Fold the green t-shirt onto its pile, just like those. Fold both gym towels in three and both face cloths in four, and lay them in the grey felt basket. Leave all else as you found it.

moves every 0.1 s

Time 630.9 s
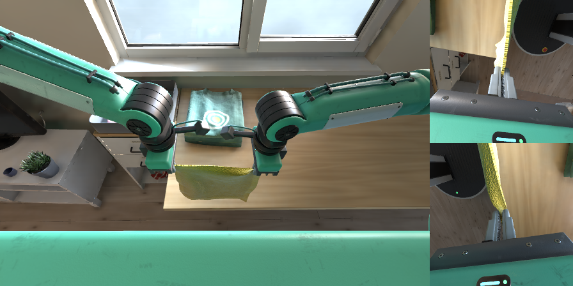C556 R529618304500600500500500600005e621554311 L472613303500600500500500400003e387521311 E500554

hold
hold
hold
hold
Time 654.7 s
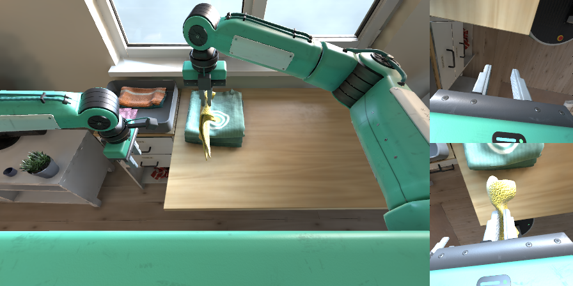C556 R494601353500600500600500500008e582563328 L439627319500600500500500400036e355548287 E500554

hold
B502504500
B506511500
B510520500
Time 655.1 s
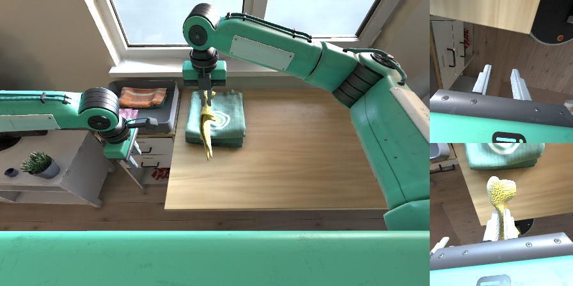C556 R494601354500600500600500500008e581563329 L438626319500600500500500400036e353548288 E500554

L498501501500500500500 B513528500
B517535499
B521541499
B523546500
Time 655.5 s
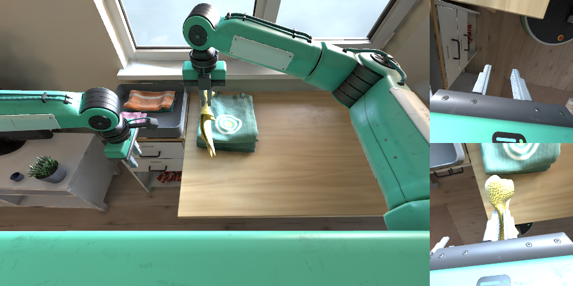C556 R494601354500600500600500500008e579563330 L439627319500600500500500400036e352548289 E500554

B525551500
B527555500
B529558500
L499499499 B530560500
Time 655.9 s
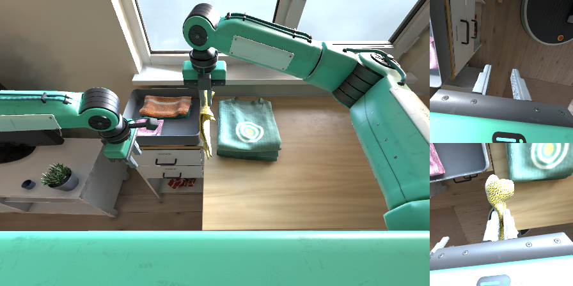C556 R494601354500600500600500500008e582563329 L439627319500600500500500400036e355548288 E500554

B530561500
B530560500
B529558499
B528556499
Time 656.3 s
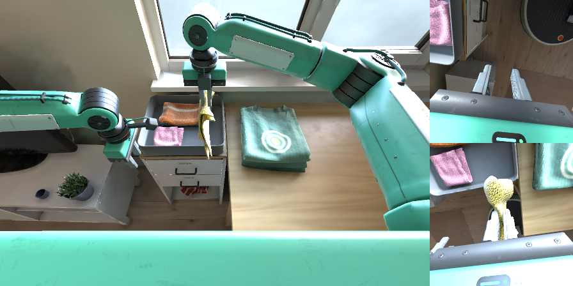C556 R494601353500600500600500500008e583563328 L439627319500600500500500400036e355548287 E500554

B526553500
B524549500
B521542500
B518536500
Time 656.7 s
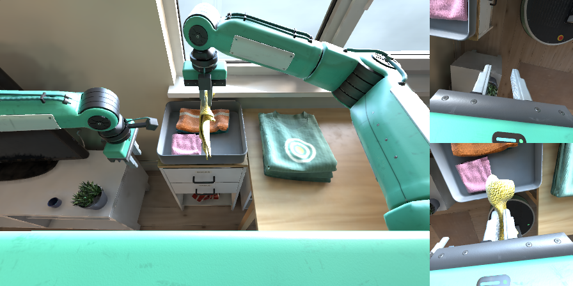C556 R495601353500600500600500500008e584563328 L439627318500600500500500400036e356548287 E500554

B515529500
B511522500
B507515500
hold
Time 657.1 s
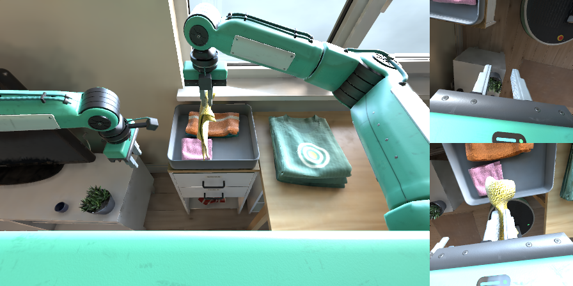C556 R495601353500600500600500500008e584563328 L439627318500600500500500400036e356548287 E500554

hold
hold
L502499499
hold
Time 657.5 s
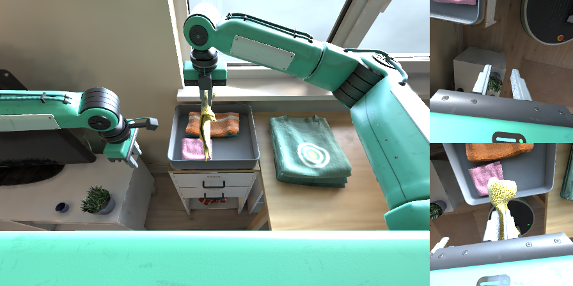C556 R494601353500600500600500500008e582563329 L439626319500600500500500400036e354548288 E500554

hold
hold
hold
hold
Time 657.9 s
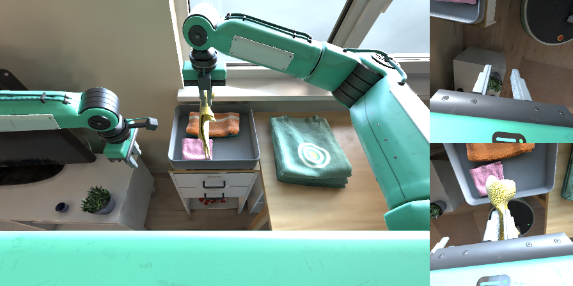C556 R494601353500600500600500500008e583563328 L439627319500600500500500400036e355548287 E500554

hold
hold
hold
hold
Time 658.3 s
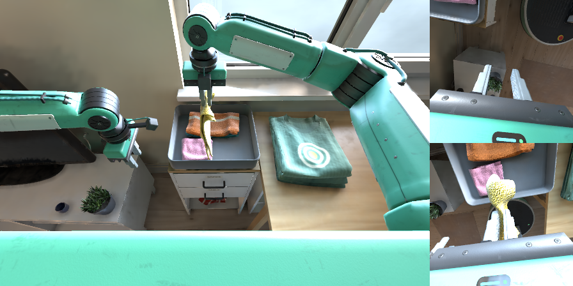C556 R494601353500600500600500500008e582563328 L439627319500600500500500400036e355548287 E500554

hold
hold
hold
hold
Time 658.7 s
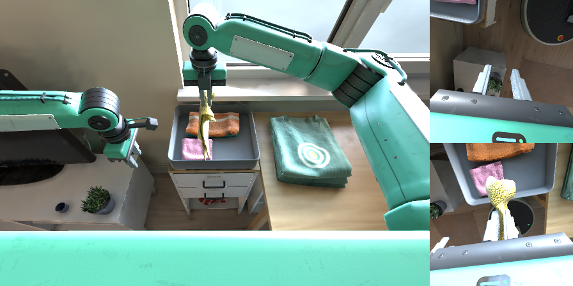C556 R494601353500600500600500500008e582563328 L439627319500600500500500400036e355548287 E500554

hold
hold
hold
hold
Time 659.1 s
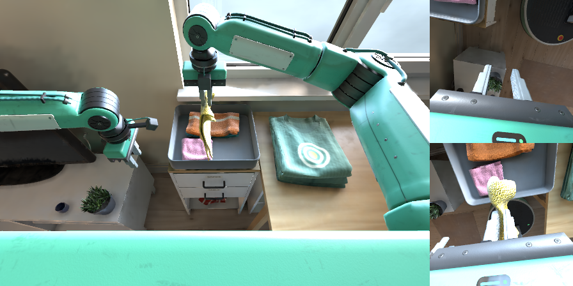C556 R494601353500600500600500500008e582563328 L439627319500600500500500400036e355548287 E500554

hold
hold
hold
hold
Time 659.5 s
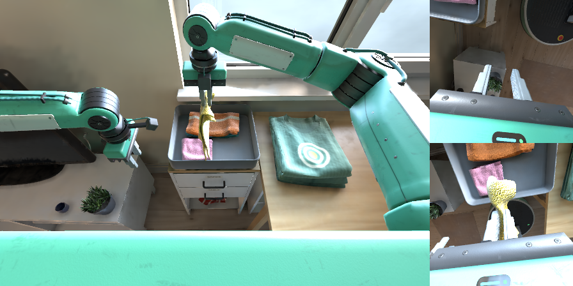C556 R494601353500600500600500500008e582563328 L439627319500600500500500400036e355548287 E500554

hold
hold
hold
hold
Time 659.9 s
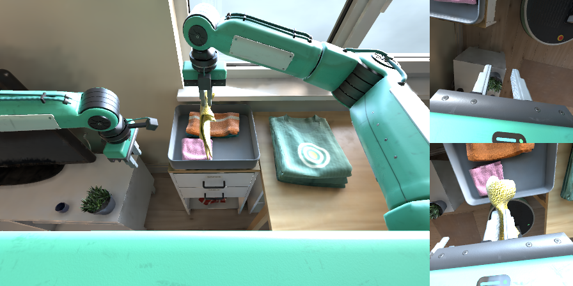C556 R494601353500600500600500500008e582563328 L439627319500600500500500400036e355548287 E500554

hold
hold
hold
hold
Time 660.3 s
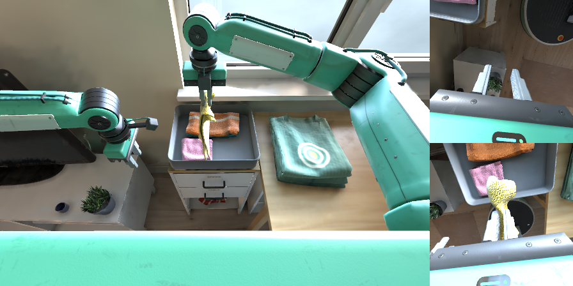C556 R494601353500600500600500500008e582563328 L439627319500600500500500400036e355548287 E500554

hold
hold
hold
hold
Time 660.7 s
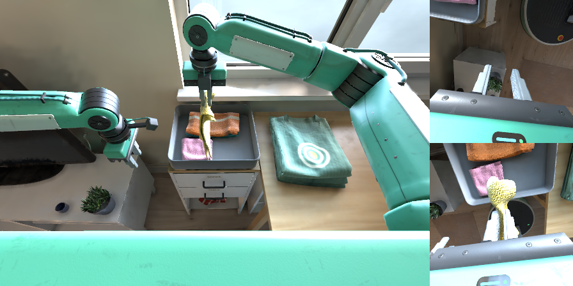C556 R494601353500600500600500500008e582563328 L439627319500600500500500400036e355548287 E500554

hold
hold
hold
hold
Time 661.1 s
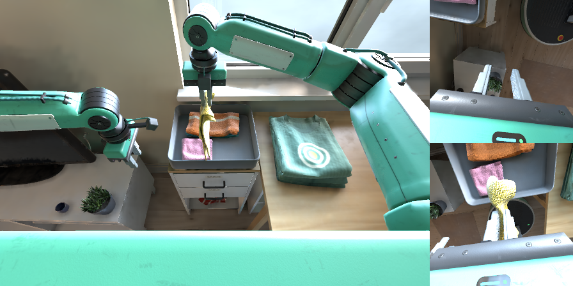C556 R494601353500600500600500500008e582563328 L439627319500600500500500400036e355548287 E500554

hold
hold
hold
hold
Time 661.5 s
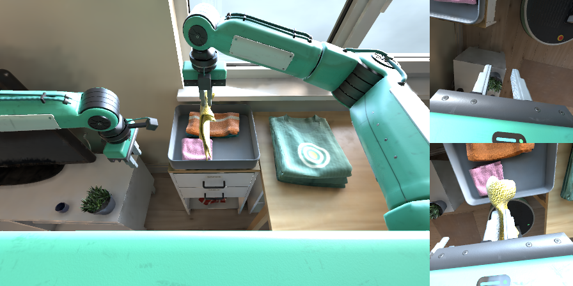C556 R494601353500600500600500500008e582563328 L439627319500600500500500400036e355548287 E500554

hold
hold
R501499500
R502500501500501500500
R503500502501502500500
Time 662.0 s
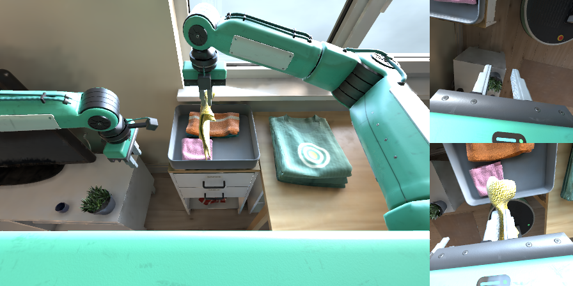C556 R494601354500600500600500500008e582563328 L439627319500600500500500400036e355548287 E500554

R503501504501502500500
R504502506501503500500
R505503507502504500500
R506504508503504501500
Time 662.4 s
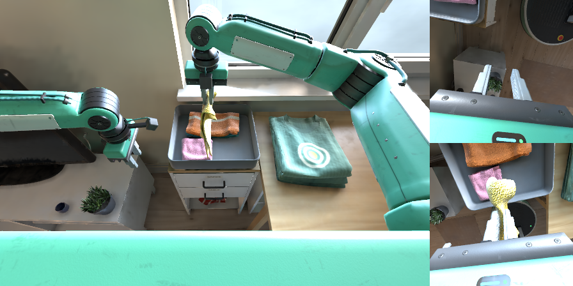C556 R496602357500600502600500495008e583563328 L439627319500600500500500400036e355548287 E500554

R506505507502505501500
R507507505502505500500
R507509503502505500500
R508512501
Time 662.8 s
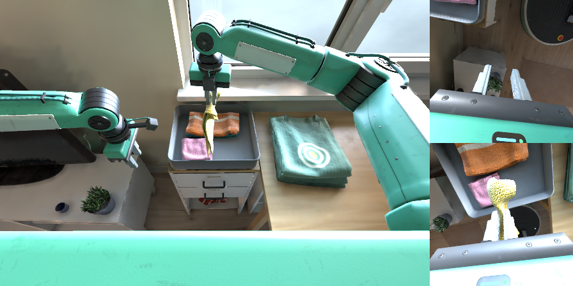C556 R498606360500600505599500487008e586565328 L439627319500600500500500400036e355548287 E500554

R508515500501502500500
R509517499
R509519499500501500500
R509519499
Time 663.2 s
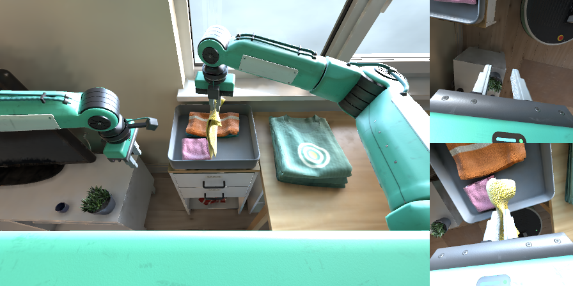C556 R502614360500600505599500485008e589570326 L439627319500600500500500400036e355548287 E500554

R510518499
R510517499
R511517499e509507496
R512517498e510505496
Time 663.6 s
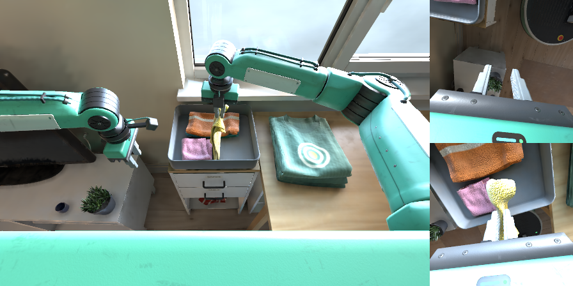C556 R506622360500600505599501485008e593574324 L439627319500600500500500400036e355548287 E500554

R512516498500499500500
R512515499500498500500
R513515499
R514514499500499500500
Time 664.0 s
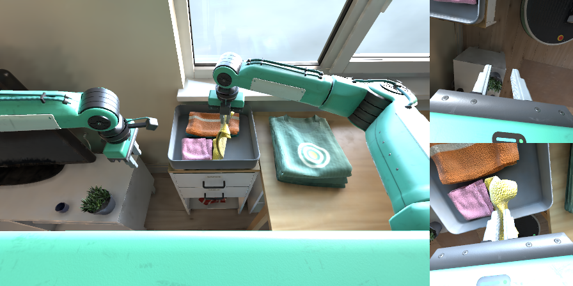C556 R511630360500600505599500487008e597577322 L439627319500600500500500400036e355548287 E500554

R515513498499498500500
R515513498
R516513499500499500500
R516513499500498500500
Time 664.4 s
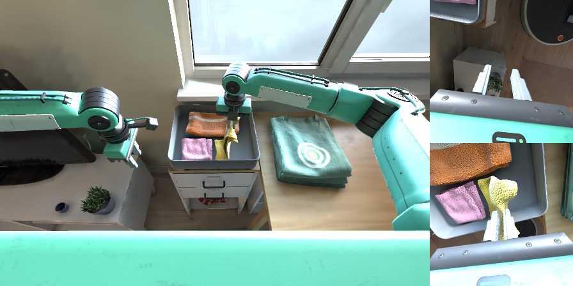C556 R518636359500600504599500490008e603580319 L439627319500600500500500400036e355548287 E500554

R516513499
R516513499499498500500
R516512499
R516512499500498500500
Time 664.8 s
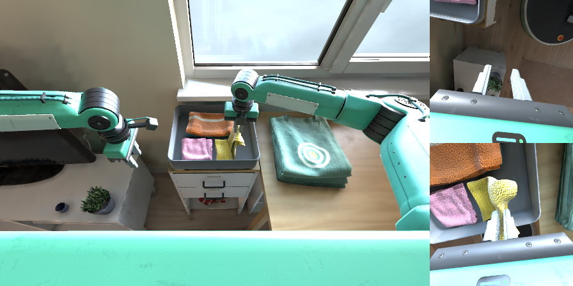C556 R524641359500600503600500492008e608582316 L439627319500600500500500400036e354548287 E500554

R516512499500498500500
R516512499499498500500
R516512499499498500500
R516512499499498500500
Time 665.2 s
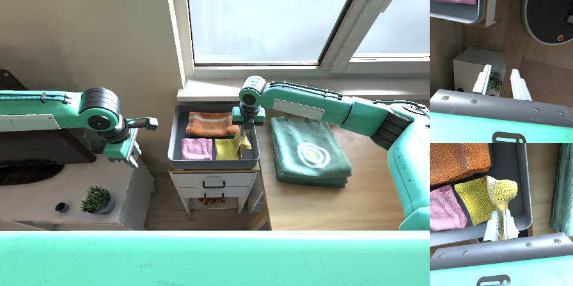C556 R531648359500600502600500496008e612584313 L439627319500600500500500400036e354548287 E500554

R516511499499498500500e508500495
R515510498
R513509499500498500500
R511508499
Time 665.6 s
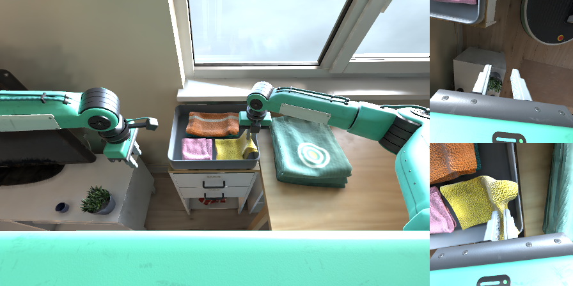C556 R537652359500600501600500498008e616585310 L439627319500600500500500400036e354548287 E500554

R511506499499499500500
R510505499499499500500
R508505499
R506504499500499500500
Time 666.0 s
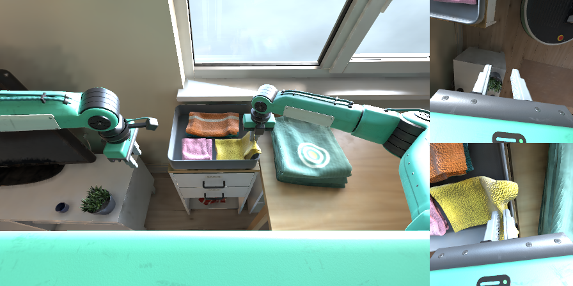C556 R541656359500600500600500499008e619586308 L439627319500600500500500400036e354548287 E500554

R505502499
R503501499500499500500
R502500499
hold
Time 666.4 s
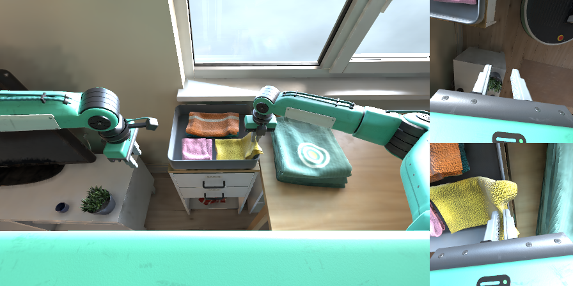C556 R543657359500600500600500500008e619586307 L439627319500600500500500400036e354548288 E500554

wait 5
R500499499
hold
hold
R499499499500500499500
R498499499500500498500
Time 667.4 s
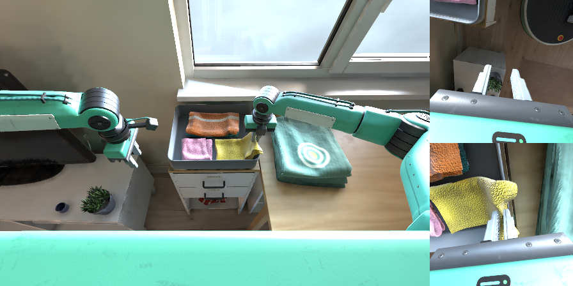C556 R543657359500600500600500500008e619586308 L439627319500600500500500400036e354548288 E500554

R496499499500499497500
R494499499500499495500
R491500498500500493500
R490500498500500492500
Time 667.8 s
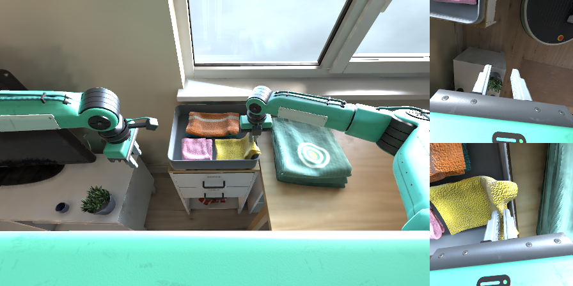C556 R540657359508600500600492500008e614586311 L439627319500600500500500400036e354548288 E500554

R488499498500500491500
R487500498501500490500
R486501498501500489500
R485501499500500489500
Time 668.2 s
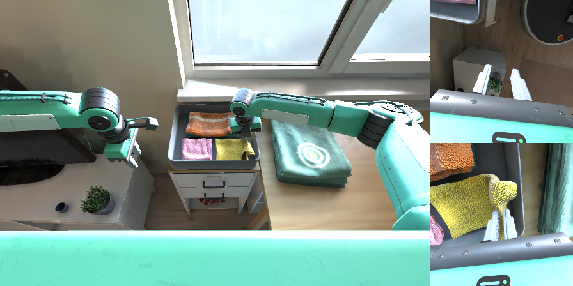C556 R535658358520598500598480500008e604586317 L439627319500600500500500400036e354548287 E500554

R485503499500500489500
R485505498500500489500
R485507498500499490500e465501511
R485508498501500490500
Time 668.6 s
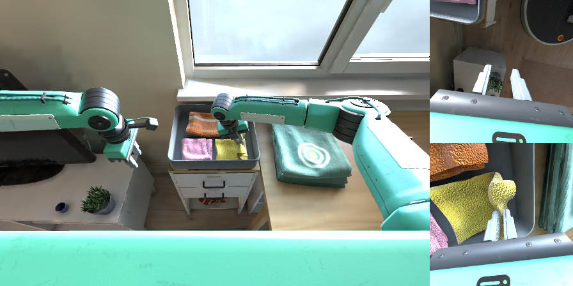C556 R527660358538592500592462501008e589586322 L439627319500600500500500400036e355548287 E500554

R486509498501500490500
R486510498500500491500
R487510498500500492500
R487510498500500492500
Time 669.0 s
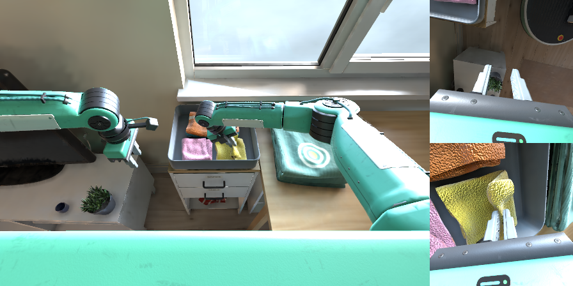C556 R522664358550587500587450500008e575589324 L439627319500600500500500400036e355548287 E500554

R488510499500500493500
R490509499500500494500
R492508498501500495500
R494506498501500496500
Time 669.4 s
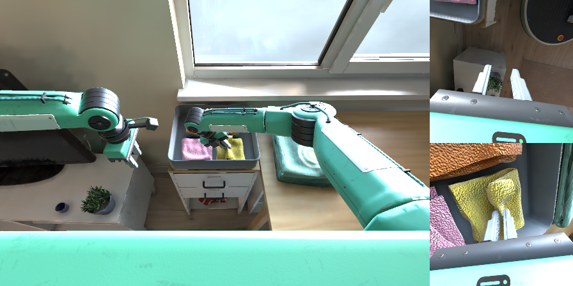C556 R516669358558581500581442500008e564592324 L439627319500600500500500400036e355548287 E500554

R497504499500500497500
R499502499
hold
hold
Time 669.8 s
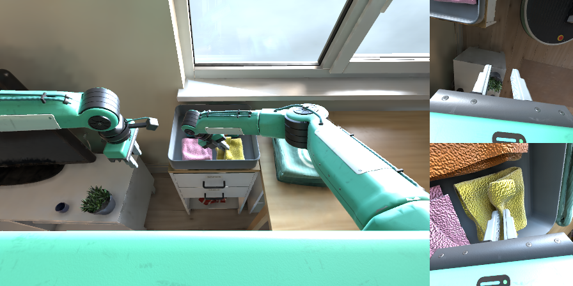C556 R515671358561579500579439500008e561593324 L439627319500600500500500400036e355548288 E500554

hold
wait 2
R500499500500499499500
R499499499501499499506
R499499499501500500500
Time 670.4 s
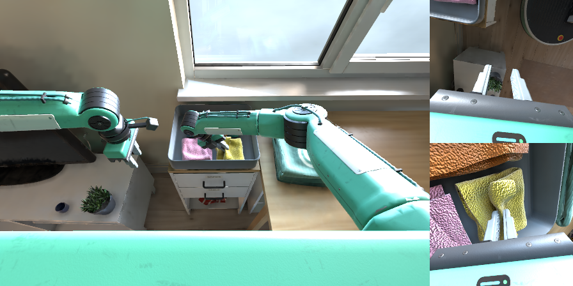C556 R514671358562579501579438501008e561593324 L439627319500600500500500400036e355548288 E500554

R499499499500500502518
R499500499500500503500
R499502499500500505528
R498501499500500508500
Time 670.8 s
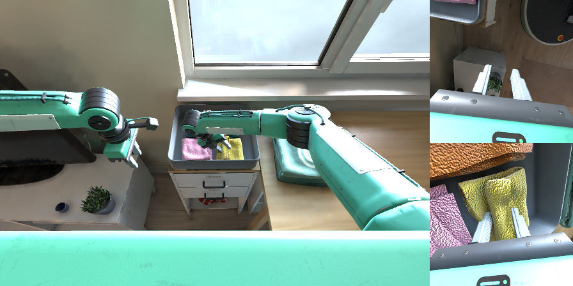C556 R513671358557582501582443500036e562594324 L439627319500600500500500400036e355548288 E500554

R497499499500500509500
R498499499500500507500
hold
R500500499500500503500e501498501
